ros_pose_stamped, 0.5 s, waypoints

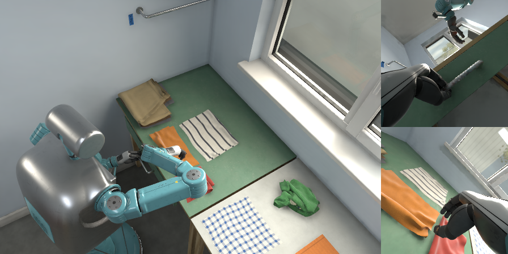R 497 -149 902, 19 -6 -98, 93 -30 20, 32, tips 15 23 124, 21 70 125, 4 70 125. L 461 102 695, 79 -47 -39, -34 20 -92, 0, tips 16 -43 122, 21 -51 125, 5 -46 122. Base. Camera -113 -735 2218, 48 40 -78, 67 -74 3
right_pose: {position: {x: 0.4974, y: -0.1486, z: 0.9019}, orientation: {x: 0.803, y: 0.587, z: 0.059, w: 0.081}}
right_gripper: {position: 0.0319}
right_thumb: {thumb_x: 0.0153, thumb_y: 0.0232, thumb_z: 0.1241}
right_index: {index_x: 0.0209, index_y: 0.0702, index_z: 0.1251}
right_middle: {middle_x: 0.0042, middle_y: 0.0701, middle_z: 0.1254}
left_pose: {position: {x: 0.4610, y: 0.1016, z: 0.6949}, orientation: {x: -0.414, y: 0.724, z: -0.481, w: 0.272}}
left_gripper: {position: 0.0000}
left_thumb: {thumb_x: 0.0157, thumb_y: -0.0432, thumb_z: 0.1223}
left_index: {index_x: 0.0213, index_y: -0.0507, index_z: 0.1246}
left_middle: {middle_x: 0.0051, middle_y: -0.0459, middle_z: 0.1219}
base: {forward: 0.0000, left: 0.0000, turn_left: 0.000}

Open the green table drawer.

right_pose: {position: {x: 0.4970, y: -0.1485, z: 0.9023}, orientation: {x: 0.803, y: 0.587, z: 0.059, w: 0.081}}
right_gripper: {position: 0.0321}
right_thumb: {thumb_x: 0.0153, thumb_y: 0.0234, thumb_z: 0.1241}
right_middle: {middle_x: 0.0042, middle_y: 0.0702, middle_z: 0.1255}
left_pose: {position: {x: 0.4042, y: 0.1191, z: 0.6958}, orientation: {x: -0.412, y: 0.725, z: -0.481, w: 0.271}}
left_thumb: {thumb_x: 0.0216, thumb_y: -0.0647, thumb_z: 0.1123}
left_index: {index_x: 0.0192, index_y: -0.0327, index_z: 0.1158}
left_middle: {middle_x: 0.0052, middle_y: -0.0434, middle_z: 0.1207}
